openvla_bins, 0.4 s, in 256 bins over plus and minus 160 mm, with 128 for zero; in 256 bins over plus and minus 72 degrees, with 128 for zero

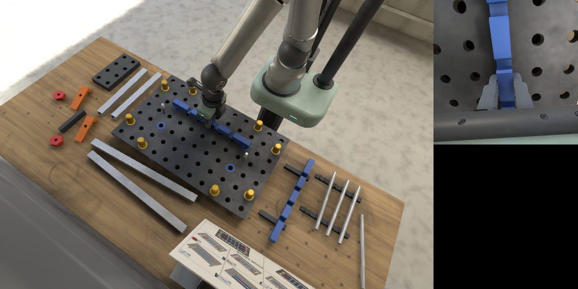R -23 -81 890, -7 49 87, 54 -71 44, 20. Base. Camera 807, 7 -49 -87

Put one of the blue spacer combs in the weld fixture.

127 134 138 128 128 128 0 128 128 128
